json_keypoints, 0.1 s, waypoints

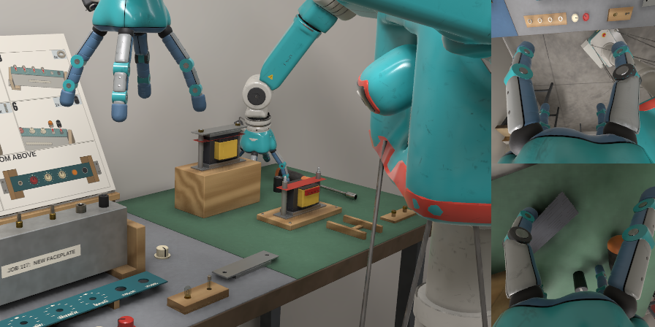R 302 -677 864, -3 -14 -99, -98 21 0, 123, tips 0 -69 123, 96 0 108, 0 68 124, -97 0 108. L 436 175 1190, 0 0 -100, 0 -100 0, 126, tips 0 73 123, 73 0 123, 0 -73 123, -73 0 123. Base. Camera 288 948 1324, 3 -97 -25, -100 -4 3
{"right": {"points": [306.4, -660.5, 982.7, 372.2, -692.3, 863.7, 232.5, -661.9, 864.2], "thumb": [0.0, -68.8, 123.5], "index": [96.5, 0.0, 108.4], "middle": [0.0, 67.6, 124.3], "ring": [-96.6, 0.0, 108.2]}, "left": {"points": [436.4, 174.6, 1309.7, 436.3, 101.6, 1189.7, 436.3, 247.7, 1189.7], "thumb": [0.0, 72.7, 123.1], "index": [72.8, 0.0, 123.1], "middle": [0.0, -72.8, 123.1], "ring": [-72.8, 0.0, 123.1]}, "base": [0.0, 0.0, 0.000]}

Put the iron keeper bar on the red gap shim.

{"right": {"points": [306.6, -659.6, 982.7, 368.6, -691.3, 863.6, 235.5, -662.6, 864.5], "thumb": [0.0, -64.2, 125.0], "index": [94.5, 0.0, 110.2], "middle": [0.0, 61.0, 126.1], "ring": [-94.6, 0.0, 110.6]}, "left": {"points": [435.9, 174.6, 1309.9, 435.9, 101.6, 1189.9, 435.8, 247.7, 1189.9]}, "base": [-0.5, 0.0, -0.001]}
